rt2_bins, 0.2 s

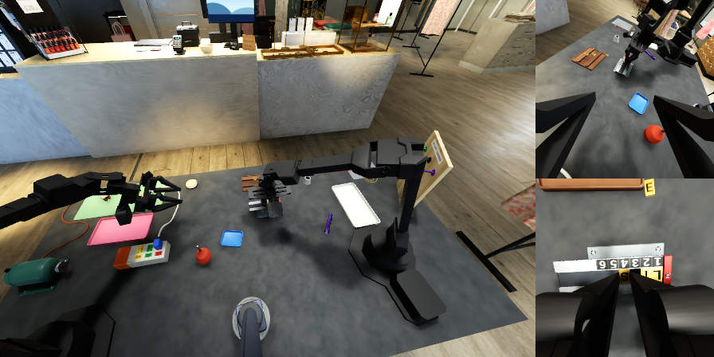R 343 -147 46, 13 -1 -99, -10 -100 0, 11. L 344 148 197, 0 -84 -54, -96 -16 24, 66. Camera -84 -22 668, 65 -19 -73, -27 -96 0

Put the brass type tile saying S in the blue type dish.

0 129 134 128 129 127 127 221 128 128 128 128 128 128 0
